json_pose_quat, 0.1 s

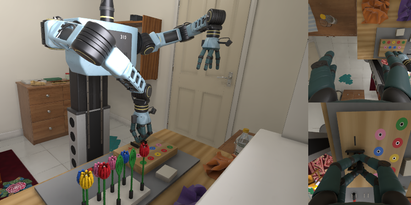R 300 8 80, 1 4 -100, 100 -1 1, 0, tips 19 -5 129, 19 5 129, -19 3 130, -19 -3 130. L 428 315 405, 0 0 -100, 0 -100 0, 112, tips 19 66 131, 19 -66 131, -19 -66 131, -19 66 131. Base. Camera 825 -554 465, -61 74 -27, 76 65 7
{"right": {"position": [0.300, 0.008, 0.080], "rotation": [0.013, -0.709, -0.705, -0.017], "gripper": 0.000, "thumb": [0.019, -0.005, 0.129], "index": [0.019, 0.005, 0.129], "middle": [-0.019, 0.003, 0.130], "ring": [-0.019, -0.003, 0.130]}, "left": {"position": [0.428, 0.315, 0.405], "rotation": [0.000, 1.000, 0.000, -0.001], "gripper": 0.112, "thumb": [0.019, 0.066, 0.131], "index": [0.019, -0.066, 0.131], "middle": [-0.019, -0.066, 0.131], "ring": [-0.019, 0.066, 0.131]}, "base": [0.000, 0.000, 0.000]}

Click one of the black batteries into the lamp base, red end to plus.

{"right": {"position": [0.299, 0.008, 0.066], "thumb": [0.019, 0.024, 0.107], "index": [0.019, -0.036, 0.091], "middle": [-0.019, -0.037, 0.089], "ring": [-0.019, 0.037, 0.089]}}
